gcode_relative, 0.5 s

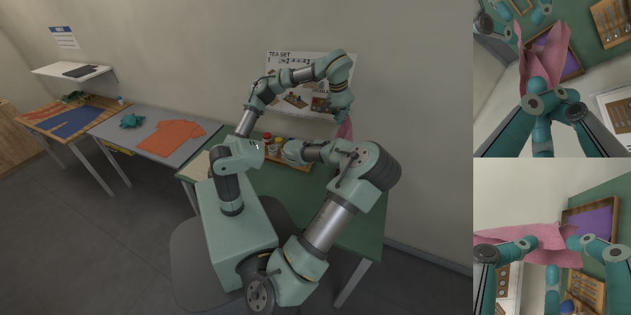R 503 162 304, 90 17 -41, -43 11 -90, 39, tips 0 -27 147, 24 14 146, -24 14 146. L 552 226 396, 29 -2 -96, -60 78 -20, 32, tips 0 -19 134, -6 22 134, 31 2 126. Base. Camera -11 -360 892, 15 74 -66, 95 -30 -13

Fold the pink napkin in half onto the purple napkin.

T1 G91 G1 X17.8 Y0.8 Z-7.0 A0.0 B0.0 C0.0 S36.1
T1 M100 (thumb) 0.0 1.3 0.0
T1 M100 (index) -0.6 -0.2 1.0
T1 M100 (middle) 2.2 -0.8 -0.1
T2 G91 G1 X0.0 Y0.0 Z0.0 A0.0 B0.0 C0.0 S48.6
